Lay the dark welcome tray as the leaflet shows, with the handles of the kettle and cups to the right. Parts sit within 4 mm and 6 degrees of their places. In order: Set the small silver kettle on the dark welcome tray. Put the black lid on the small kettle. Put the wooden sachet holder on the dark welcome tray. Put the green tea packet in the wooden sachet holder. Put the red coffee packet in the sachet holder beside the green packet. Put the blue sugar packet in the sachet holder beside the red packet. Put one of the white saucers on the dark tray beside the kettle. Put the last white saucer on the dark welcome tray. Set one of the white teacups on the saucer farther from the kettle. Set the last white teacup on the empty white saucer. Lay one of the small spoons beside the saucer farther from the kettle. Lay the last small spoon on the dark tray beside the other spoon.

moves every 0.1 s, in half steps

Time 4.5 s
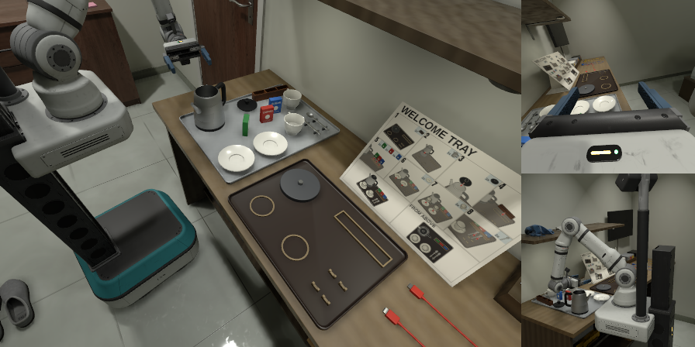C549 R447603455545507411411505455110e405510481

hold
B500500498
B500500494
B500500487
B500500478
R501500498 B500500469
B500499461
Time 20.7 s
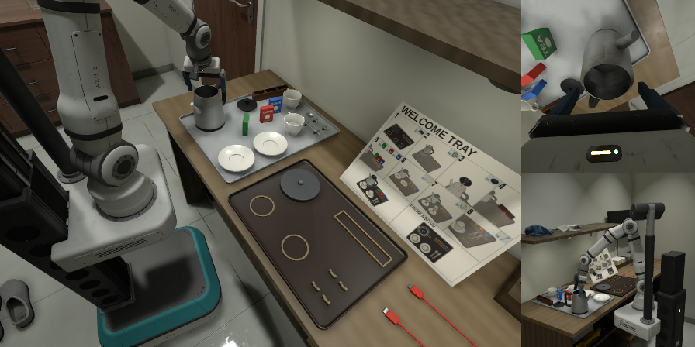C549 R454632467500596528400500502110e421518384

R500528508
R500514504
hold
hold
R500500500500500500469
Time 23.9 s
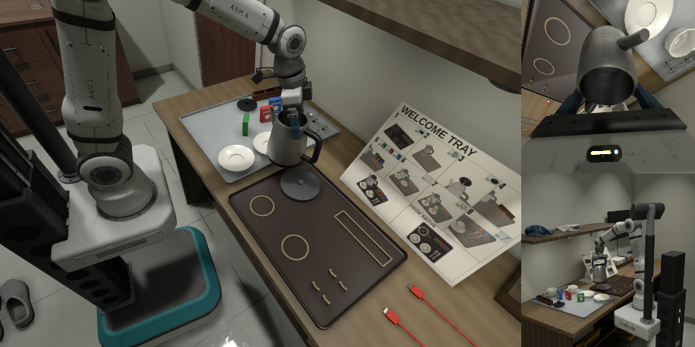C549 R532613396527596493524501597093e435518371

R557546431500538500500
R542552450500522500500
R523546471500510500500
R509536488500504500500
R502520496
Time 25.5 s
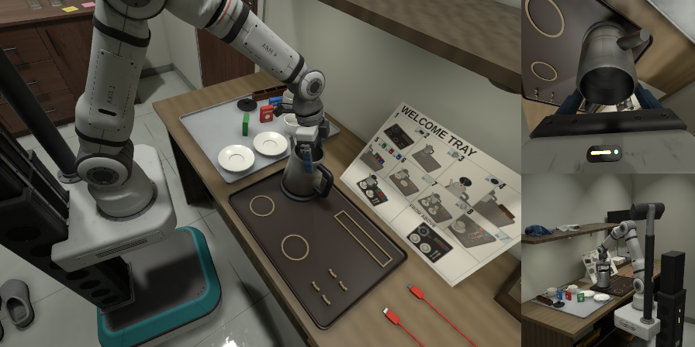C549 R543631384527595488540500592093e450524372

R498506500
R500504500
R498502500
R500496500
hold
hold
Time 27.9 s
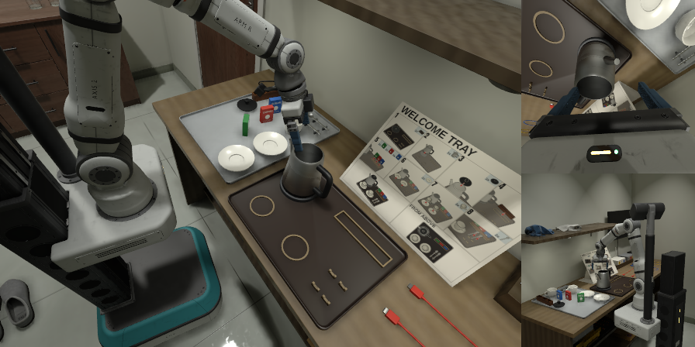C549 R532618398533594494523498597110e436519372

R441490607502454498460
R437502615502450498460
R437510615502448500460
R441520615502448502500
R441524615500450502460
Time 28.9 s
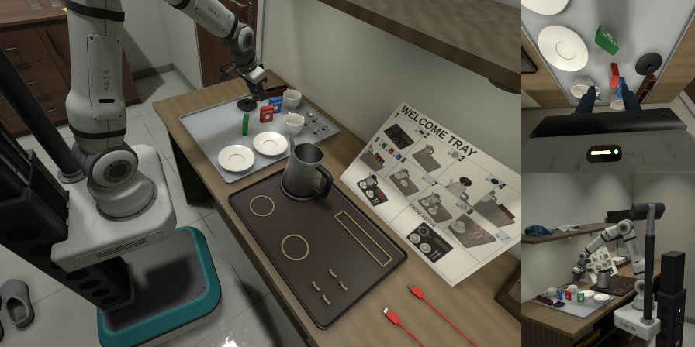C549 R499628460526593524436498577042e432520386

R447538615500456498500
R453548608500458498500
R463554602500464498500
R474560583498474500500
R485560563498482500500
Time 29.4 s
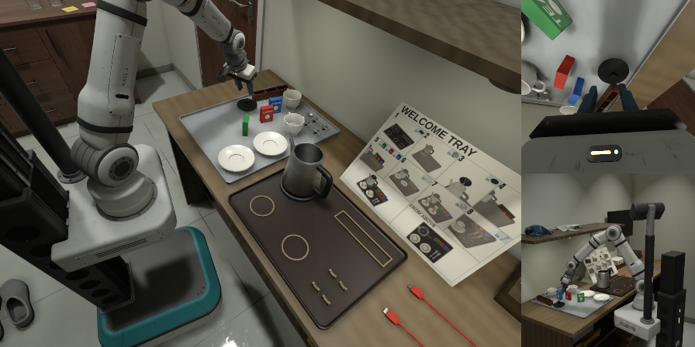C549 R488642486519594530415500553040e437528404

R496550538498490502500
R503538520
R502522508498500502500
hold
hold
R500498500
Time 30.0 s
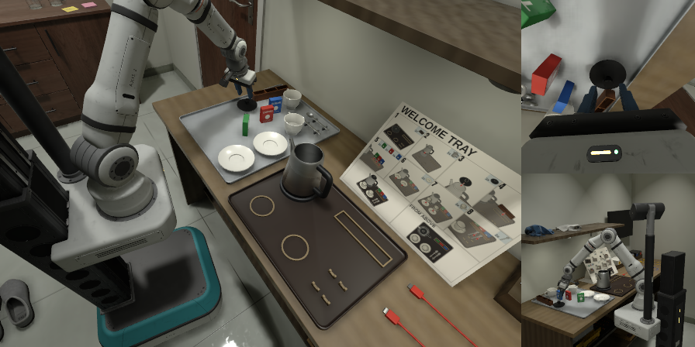C549 R488649490517594529414500551040e441533412

R500502502
R502514506502502500500
R506526508
R506532510500502500500
R507534512
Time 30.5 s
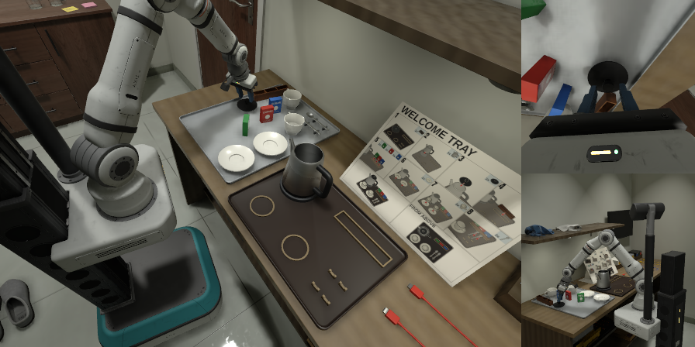C549 R490655492517594529415499552040e443536415

R504528510
R504522506
R502510502
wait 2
R500500500500500500467
hold
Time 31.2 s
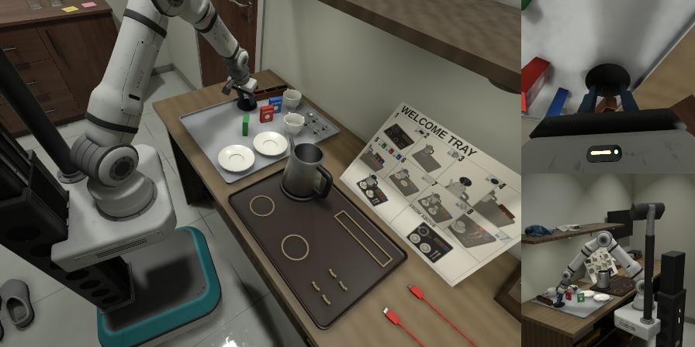C549 R490659493517594529415499552040e444539418

hold
hold
hold
hold
hold
hold
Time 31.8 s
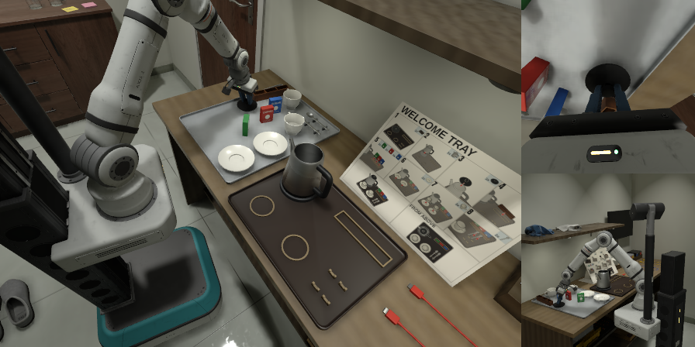C549 R490659493517594529415499552022e444539418

R500478498
R504454492
R513432471500504500500
R524420451500506500500
R533414428500510500500
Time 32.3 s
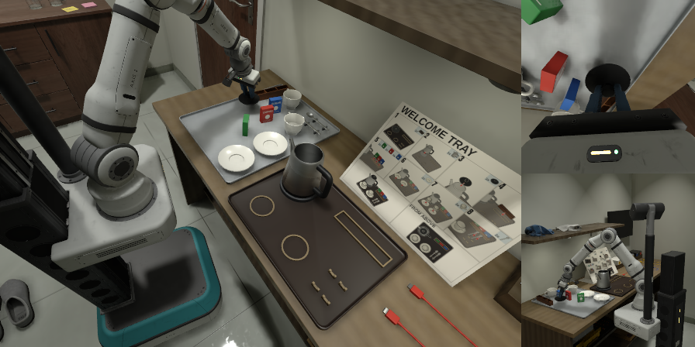C549 R493646487518594529416499554022e442532409

R538418414498516500500
R541428404498518500500
R545438400500518500500
R547444396500520500500
R549448392498520500500
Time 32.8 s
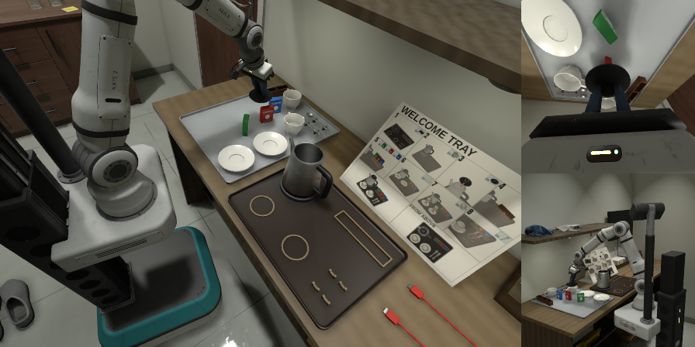C549 R505626461522594526426499567022e436522389

R549450390498518500500
R549452392498518498500
R549454390498520498500
R549456390500520500500
R549458388500518500500
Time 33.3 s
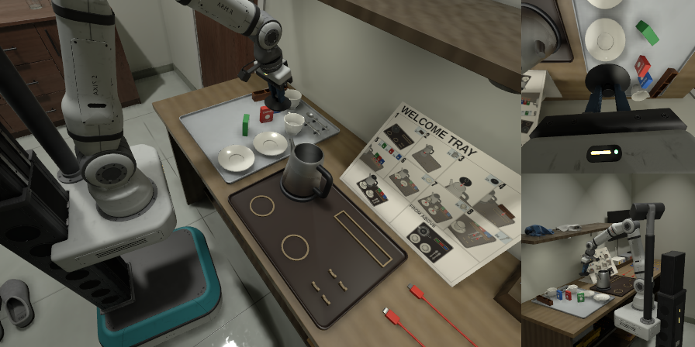C549 R517615435526594522437499578022e431518375

R549462388498518500500
R549468386498520500500
R551476383498520500500
R549492386498518498500
R545510394498516498500
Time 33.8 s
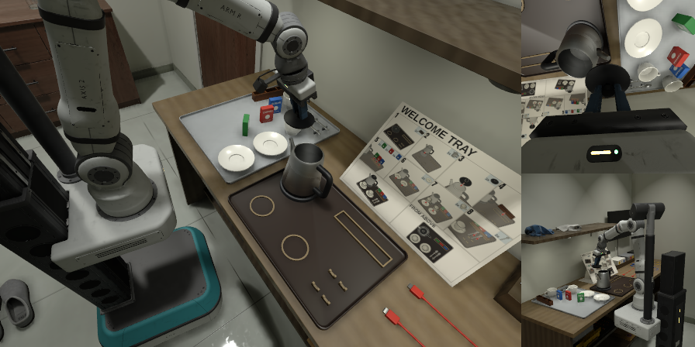C549 R532606401529594517452499588022e430517368

R538532414500510500500
R529546439500506500500
R516548463
R507538484
R502520496
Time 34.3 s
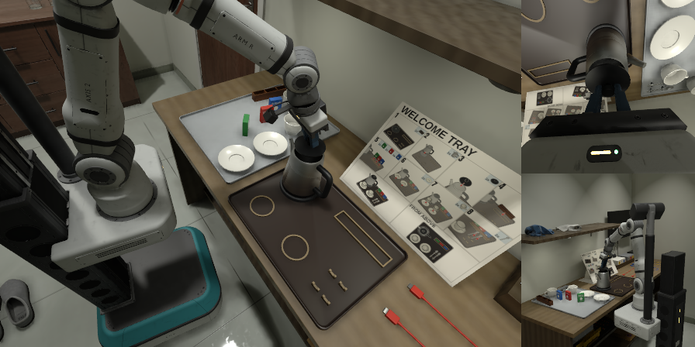C549 R538615386531594515457499590022e437518366

R500508500
hold
hold
hold
R500502500
R500508500
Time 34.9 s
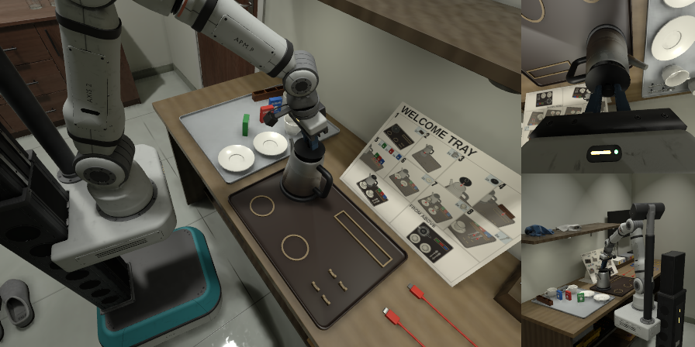C549 R538618386531594515457500590022e438519366

R500510500500500498500
R500510500
R500510500
R500510500
R500510500
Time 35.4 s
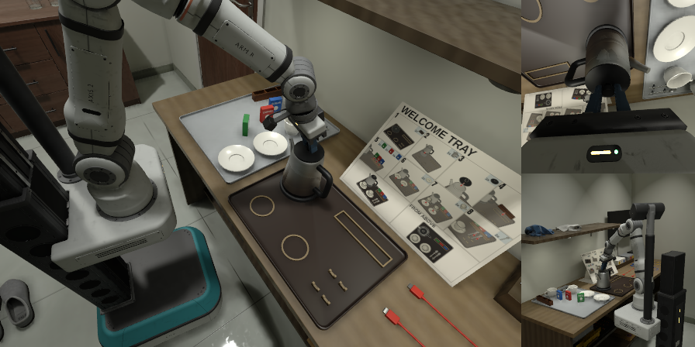C549 R538621386531594515457500590022e439519366

R500508500
R500508500
R500506500
R500500500
hold
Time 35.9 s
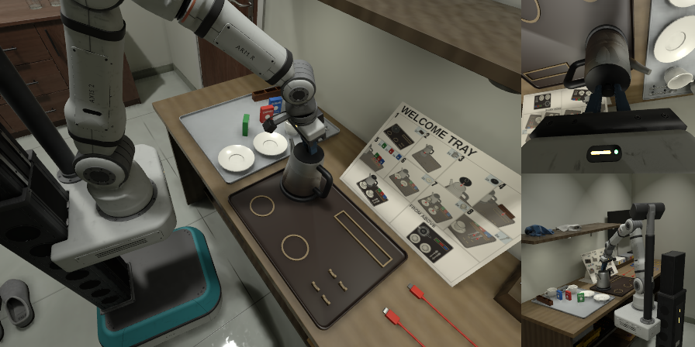C549 R538622386531594515457500590022e440519366

hold
hold
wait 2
R500500500500500500518
hold
hold
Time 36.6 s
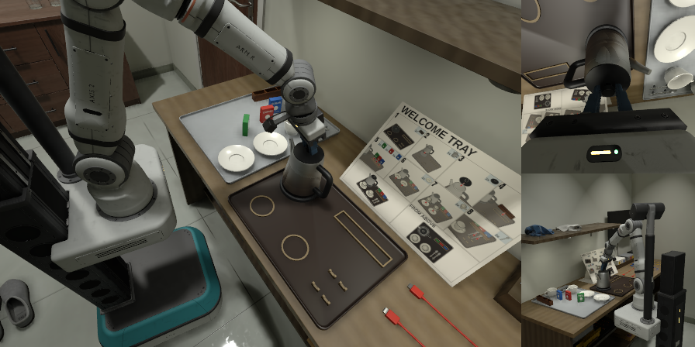C549 R539622386532594515457500590031e440519366

hold
hold
hold
R490474498
R480450501500498498500
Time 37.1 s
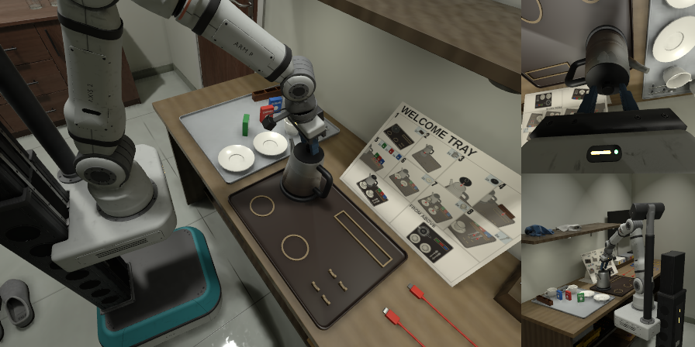C549 R537618386532594515457500590040e438519366

R471440521498488492500
R466444550495474488500
R465458574489458488500
R466472586483444489500
R472488587482440491500
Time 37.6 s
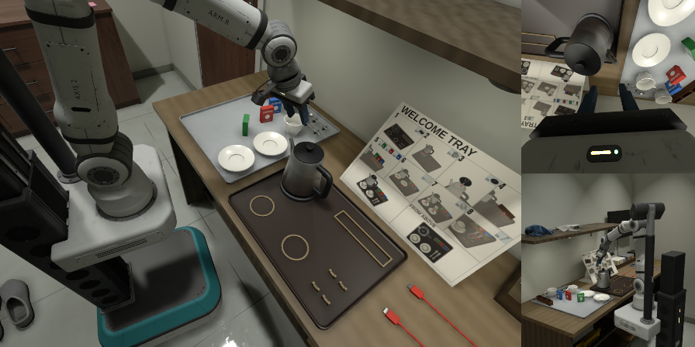C549 R528607403535592518429513569040e425516366

R474498585482440493500
R478506581480438493500
R482512581480438493508
R484516583480438493500
R484518583480440495500
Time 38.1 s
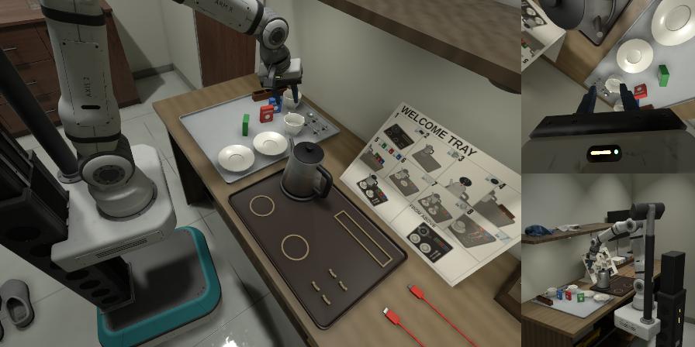C549 R522610425530593519405528515047e428517372

R484520581480440493500
R484524581480438493500
R484524583482438493500
R486524585482440493500
R486524585482440491500
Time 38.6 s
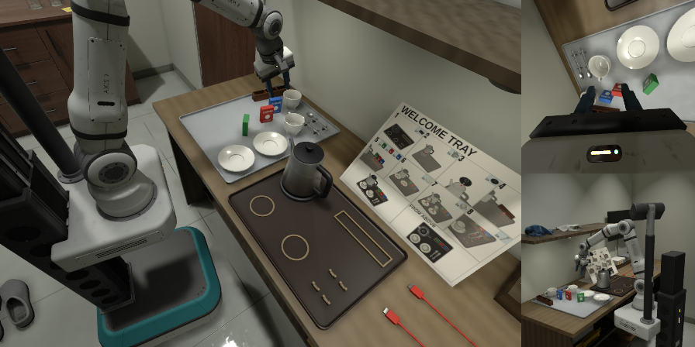C549 R518616448526595518416531455048e436520383

R486524585482438491500
R486524585482438491500
R486524587483440489500
R486524589483440489500
R486526589483438487500
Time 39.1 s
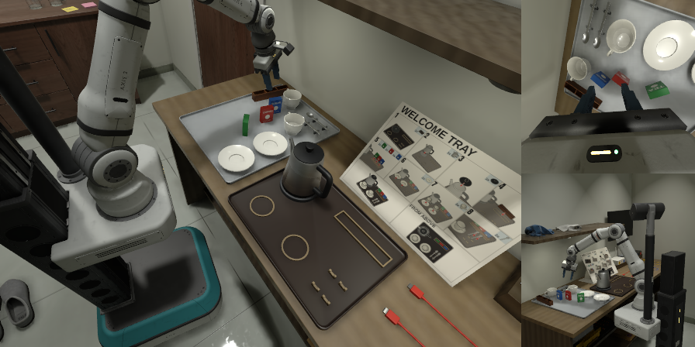C549 R514623472526595516459526412048e442526397

R488528589483438487500
R488528591483440487500
R488532591483440487500
R490538591481440487500
R494546592481442485500
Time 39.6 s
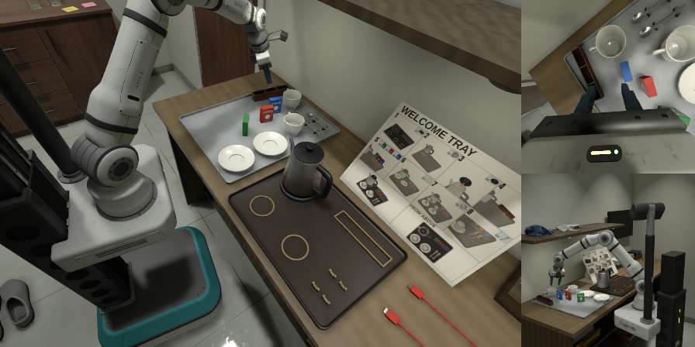C549 R511632497528595515517511402048e446537414

R498556592483446487500
R504562578488458491500
R509562558494474494500
R512552535496488498500
R511540518
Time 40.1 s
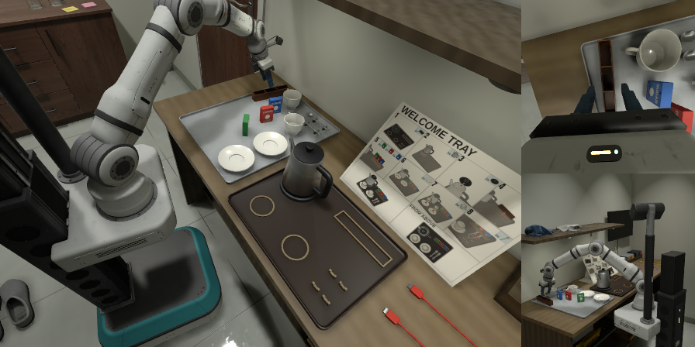C549 R512648513530594515544500410048e451553430

R506522506
R502506500
hold
hold
R506514502
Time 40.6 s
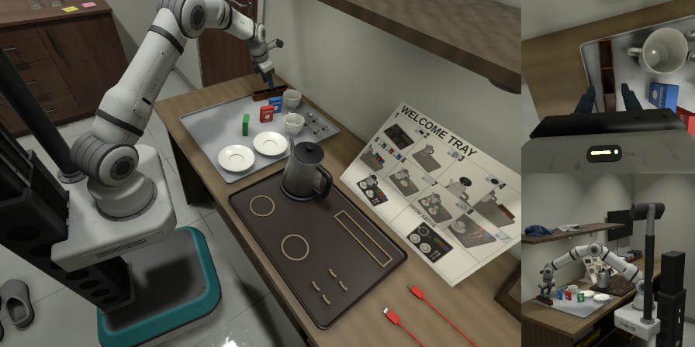C549 R513650513530594515544500410048e451555431

R510530504500498500500
R512540505
R512540505
R510532506
R508524504
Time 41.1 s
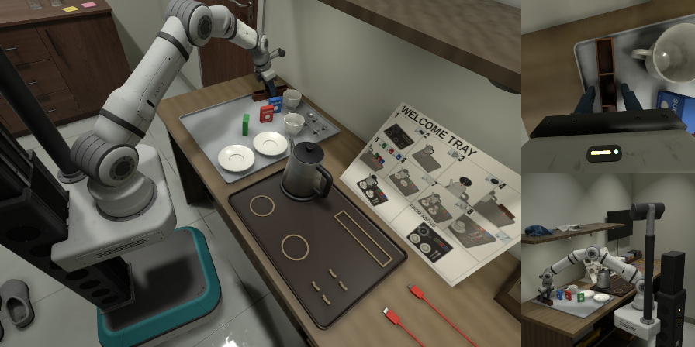C549 R516659514530594515544500410048e455562434

R504510502
R500504500
hold
R500500500500500500466
hold
hold
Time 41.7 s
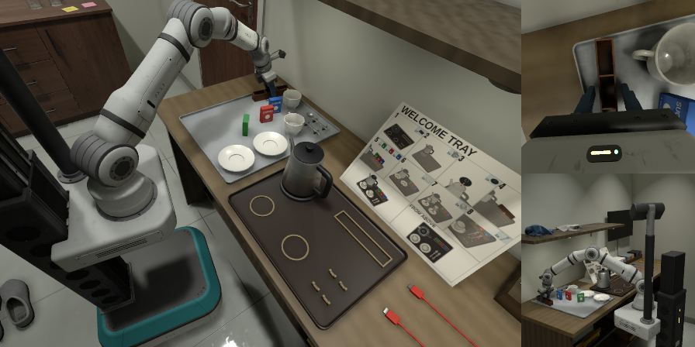C549 R516661515530594515544500410044e455563435

hold
hold
hold
hold
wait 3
R500478498
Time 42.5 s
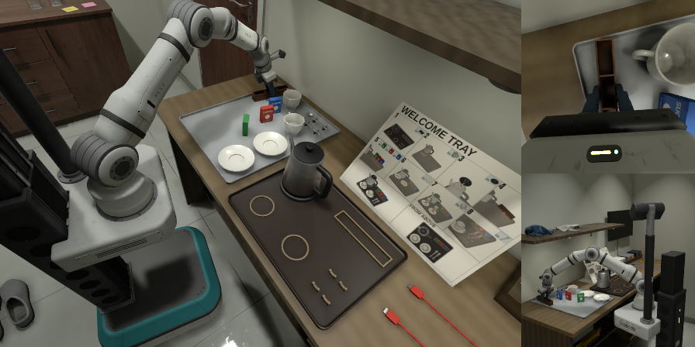C549 R516661515530594515544500410029e455563435

R502456494
R507438478500502500500
R514432457500506500500
R521432437500510500500
R526436421500514500500
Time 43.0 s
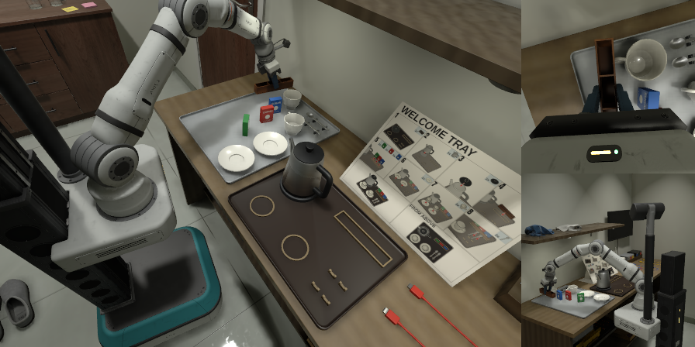C549 R519646506530594514541501409029e454552427

R531442404498520500500
R537448392498526500500
R541458384500528500500
R542466380500530500500
R542474378498532500500
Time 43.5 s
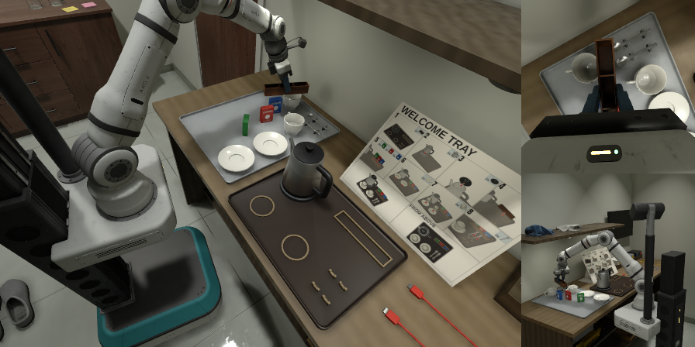C549 R530633477533594507518501402029e453538410

R544478378498532500500
R548482378498530500500
R550486377500530500500
R552490381500532500500
R554490381498532500500
